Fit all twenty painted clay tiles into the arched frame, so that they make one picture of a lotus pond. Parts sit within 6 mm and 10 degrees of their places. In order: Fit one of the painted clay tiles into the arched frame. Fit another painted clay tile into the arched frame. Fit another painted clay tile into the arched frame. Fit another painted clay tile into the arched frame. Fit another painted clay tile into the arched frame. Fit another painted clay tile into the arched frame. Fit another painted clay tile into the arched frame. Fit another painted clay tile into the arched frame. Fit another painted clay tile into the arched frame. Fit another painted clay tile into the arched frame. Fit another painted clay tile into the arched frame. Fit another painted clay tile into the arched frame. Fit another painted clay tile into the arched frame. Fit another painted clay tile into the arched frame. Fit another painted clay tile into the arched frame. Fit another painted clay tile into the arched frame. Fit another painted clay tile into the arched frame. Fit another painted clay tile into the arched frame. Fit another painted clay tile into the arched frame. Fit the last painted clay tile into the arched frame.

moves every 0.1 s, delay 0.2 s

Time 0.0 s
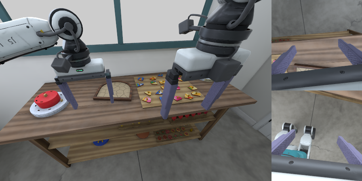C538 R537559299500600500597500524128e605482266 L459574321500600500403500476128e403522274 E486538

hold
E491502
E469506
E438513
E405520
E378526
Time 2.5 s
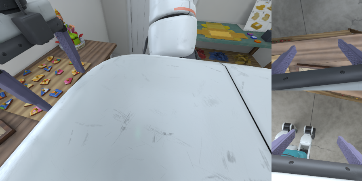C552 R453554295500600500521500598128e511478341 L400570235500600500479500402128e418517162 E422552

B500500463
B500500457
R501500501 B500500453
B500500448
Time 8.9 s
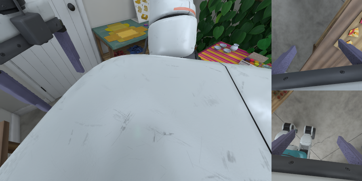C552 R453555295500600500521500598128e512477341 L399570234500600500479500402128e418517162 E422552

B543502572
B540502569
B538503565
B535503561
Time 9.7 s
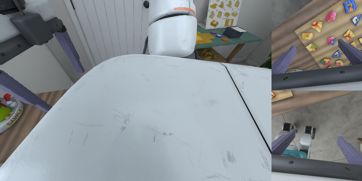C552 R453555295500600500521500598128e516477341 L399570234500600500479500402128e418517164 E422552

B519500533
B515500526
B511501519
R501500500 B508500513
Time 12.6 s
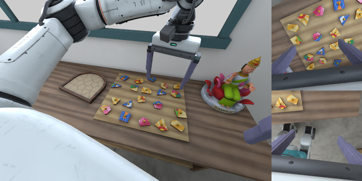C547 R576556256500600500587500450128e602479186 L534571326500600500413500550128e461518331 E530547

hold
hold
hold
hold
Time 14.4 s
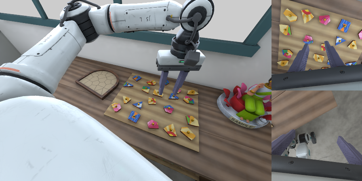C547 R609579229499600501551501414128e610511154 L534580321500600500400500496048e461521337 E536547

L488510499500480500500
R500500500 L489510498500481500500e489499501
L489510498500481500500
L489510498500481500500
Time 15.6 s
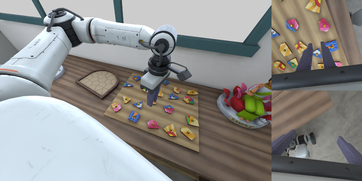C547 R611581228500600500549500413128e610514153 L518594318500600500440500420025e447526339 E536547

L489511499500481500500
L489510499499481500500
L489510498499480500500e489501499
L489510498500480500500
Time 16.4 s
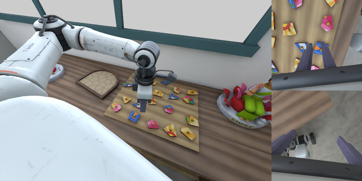C547 R611581228500600500549500413128e610514153 L509604317500600500496500400025e437529338 E536547

L489510498500481500500
L491508498500481500500
L493506499500482500500
L496504500500487500500
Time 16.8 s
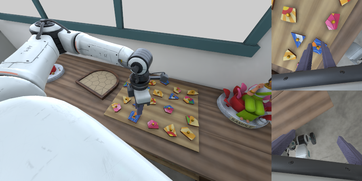C547 R611581228500600500549500413128e610514153 L504608316500600500525500403025e433531338 E536547

L498502500500493500500
L499501500500497500500
hold
hold
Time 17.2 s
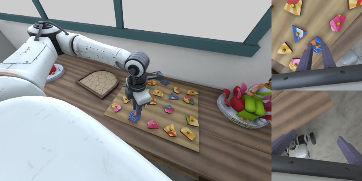C547 R611581228500600500549500413128e610514153 L502609316500600500541500409025e431533337 E536547

L495503498
L491506496
L491509497
L494511499
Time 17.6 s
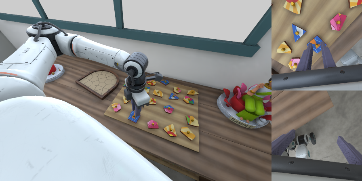C547 R611581228500600500549500413128e610514153 L501610315500600500541500409025e430533337 E536547

L497514499
L499515499e501504501
L500510500e502500500
L501505500500500500483
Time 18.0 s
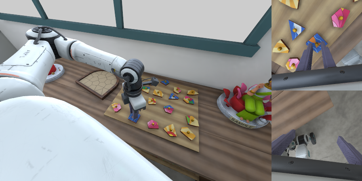C547 R611581228500600500549500413128e610514153 L498616315500600500541500409025e428536336 E536547

L500503500
L500503500
hold
hold
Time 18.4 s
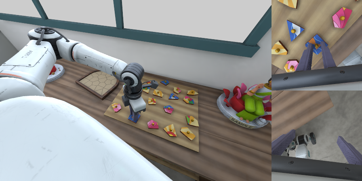C547 R611581228500600500549500413128e610514153 L498619315500600500541500409023e428536337 E536547

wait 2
L500494500500500500496
L499488501
L496484503500503500500
L491482507500507500500
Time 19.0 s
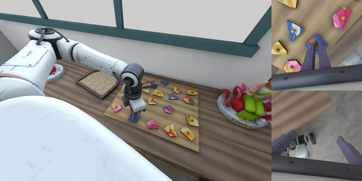C547 R611581228500600500549500413128e610514153 L499618314500600500541500409010e428536337 E536547

L483483513500512500500
L476486519500516500500
L469489525500518500500
L463491529500518500500
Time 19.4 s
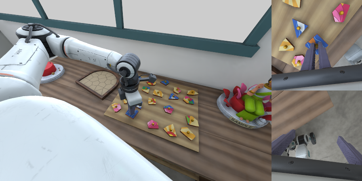C547 R611581228500600500549500413128e610514153 L494611318500600500531500405010e421533334 E536547

L461495531501519501500
L461499530501519501500
L461500530500519501500
L461500531500519501500
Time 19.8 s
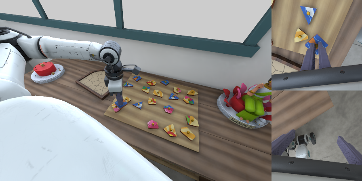C547 R611581228500600500549500413128e610514153 L479607330501600500504500400010e404534325 E536547

L461500531501519500500
L461500531501519500500
L461500530500519501500
L462500530500519501500
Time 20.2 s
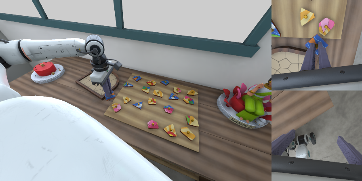C547 R611581228500600500549500413128e610514153 L462607343500600500476500403010e392536315 E536547

L461499531501519500500
L461499531501519500500
L461500530501519501500
L462500530501519501500
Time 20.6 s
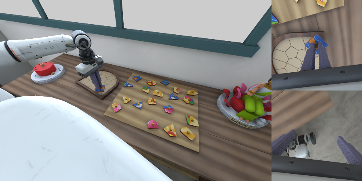C547 R611581228500600500549500413128e610514153 L445607357501600499450500414010e387537309 E536547

L461500530500519501500
L461501531500519501500
L463504531501519500500
L464506529501519500500
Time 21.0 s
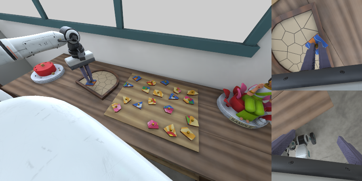C547 R611581228500600500549500413128e610514153 L427607370500600499427500431010e386537308 E536547

L470506524501519501500
L477505519501518501500
L486504513501513501500
L492503507501508500500
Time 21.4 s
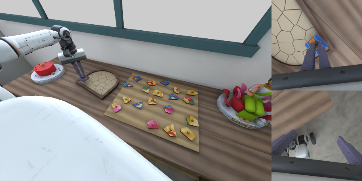C547 R611581228500600500549500413128e610514153 L412609382501600499411500454010e389537311 E536547

L497502503
hold
hold
hold
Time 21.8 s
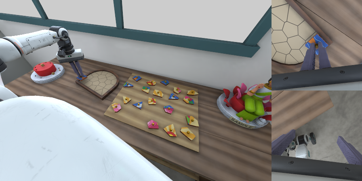C547 R611581228500600500549500413128e610514153 L407611386500600500406500467010e390537313 E536547

hold
L502501500
L504503500
L503505500500501500500
L502507500
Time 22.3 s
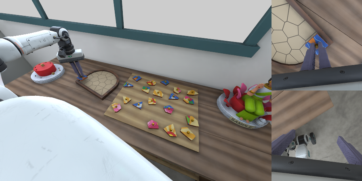C547 R611581228500600500549500413128e610514153 L408611386500600500406500467010e390537313 E536547

L501509500
L500510500
L499508500
L499506500
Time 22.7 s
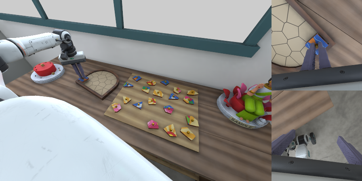C547 R611581228500600500549500413128e610514153 L409615386500600500405500468010e391537314 E536547

L499505499
L499504499
hold
hold
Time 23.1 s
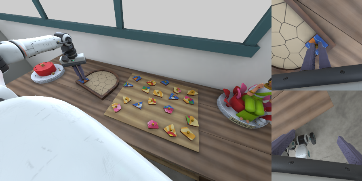C547 R611581228500600500549500413128e610514153 L408618386500600500405500468010e391538314 E536547

L500502500499500500514
hold
L500501500500500500500
L500501500
hold
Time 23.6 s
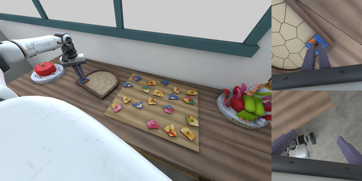C547 R611581228500600500549500413128e610514153 L408618386500600500405500468016e391538314 E536547

hold
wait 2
L500493500
L501486500
L505484499
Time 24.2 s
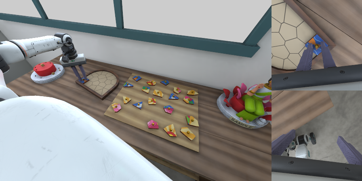C547 R611581228500600500549500413128e610514153 L408618386500600500405500468024e391538314 E536547

L511486498500499500500
L522489496
L533491494500498500500
L543494492500498500500
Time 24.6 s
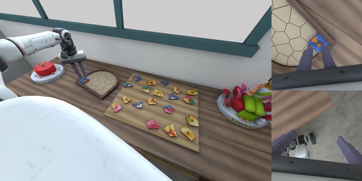C547 R611581228500600500549500413128e610514153 L411612386500600500406500467024e391537313 E536547

L548498490500498500500
L551500489499498500500
L552500489499498500500
L552500490500498500500
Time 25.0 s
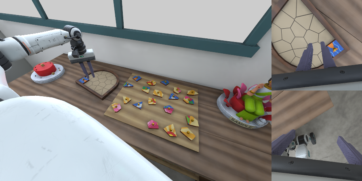C547 R611581228500600500549500413128e610514153 L428609382500600501406500465024e393537316 E536547

L552500490500498499500
L552500490500498499500e521498518
L552500490500498500500e525497519
L551500490500498500500e527498518
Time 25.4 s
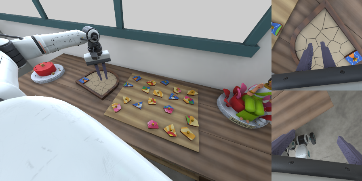C547 R611581228500600500549500413128e610514153 L451609378500600500408500461024e400538323 E536547

L551500489500498499500
L551500490500498499500
L551500490500498500500
L552500490500498500500
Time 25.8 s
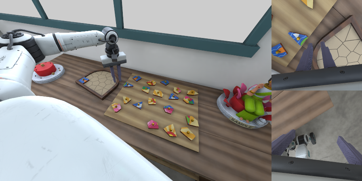C547 R611581228500600500549500413128e610514153 L471609374499600500409499459024e412537330 E536547

L552501490500498499500
L550503490500498499500
L548506491500498499500
L541507492500498499500e536499506
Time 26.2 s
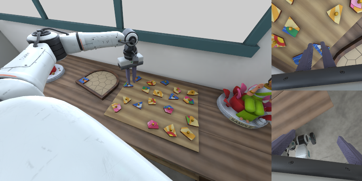C547 R611581228500600500549500413128e610514153 L497609368499600500410500456024e429538337 E536547

L532506494500498500500e527499502
L520503496500498500500
L511503497
L505503499
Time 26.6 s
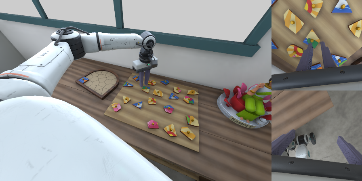C547 R611581228500600500549500413128e610514153 L515612365499600500412499453024e445538339 E536547

hold
hold
hold
L500504500
L500509500
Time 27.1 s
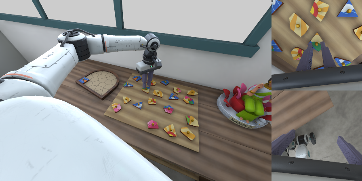C547 R611581228500600500549500413128e610514153 L518613364500600500412499452024e448539339 E536547

L499511500
L499511500
L500508500
L501504500500500500483
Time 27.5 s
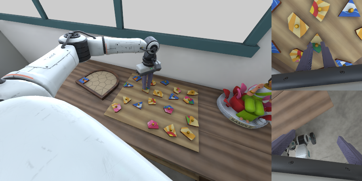C547 R611581228500600500549500413128e610514153 L518616364500600500412500452024e448540339 E536547

L500502500
L500502500
hold
hold
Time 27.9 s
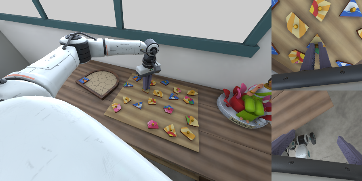C547 R611581228500600500549500413128e610514153 L518618364500600500412500452012e448542339 E536547

hold
L500502500500500500496
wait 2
L500495500
L499489500
L498483501500497499500
L494482502500493500500
L489483504500487500500
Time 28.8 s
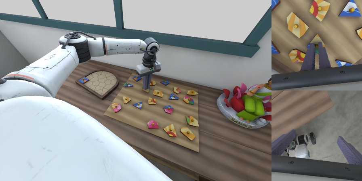C547 R611581228500600500549500413128e610514153 L518616364500600500412500452010e447541339 E536547

L485486505500483500500
L480488506500482500500
L476490507500481500500
L475494508500481500500
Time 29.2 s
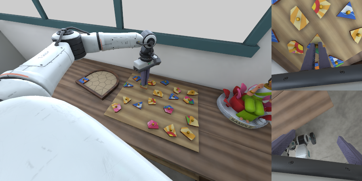C547 R611581228500600500549500413128e610514153 L514610365500600500420500440010e443538339 E536547

L475498508500481501500
L475500507500482501500
L475500508500482500500
L475500508500481500500
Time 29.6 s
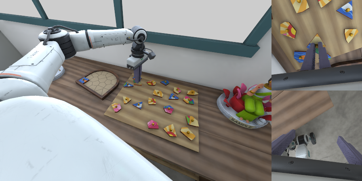C547 R611581228500600500549500413128e610514153 L504606369500600500441500420010e434537338 E536547

L475500508500481500500
L475500508500481500500
L475500508500481500500
L475500507500482500500
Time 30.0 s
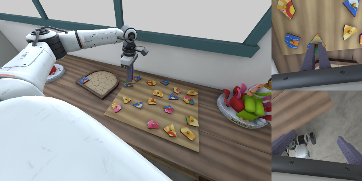C547 R611581228500600500549500413128e610514153 L491607373500600500469500405010e426537336 E536547

L475500507500482500500
L475499508500481500500
L475499508500481501500
L475500508500482501500
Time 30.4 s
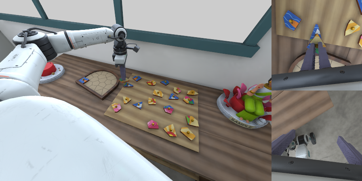C547 R611581228500600500549500413128e610514153 L480607376500600500498500400010e418537333 E536547

L475500508500482500500
L474500508500481500500
L475500508500481500500
L475500508500481500500
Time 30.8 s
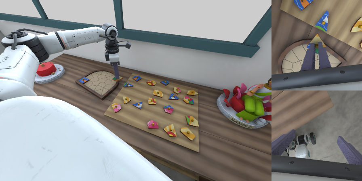C547 R611581228500600500549500413128e610514153 L471606379500600500523500403010e412537330 E536547

L475500508500481500500
L475500507500482500500
L475500507500482501500
L475499508501481501500
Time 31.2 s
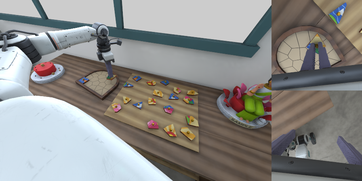C547 R611581228500600500549500413128e610514153 L458607383500600500553500415010e407538328 E536547

L475499509501481500500
L475500508500482500500
Re500500501 L475500508500481500500e494496496
L475500508500481500500
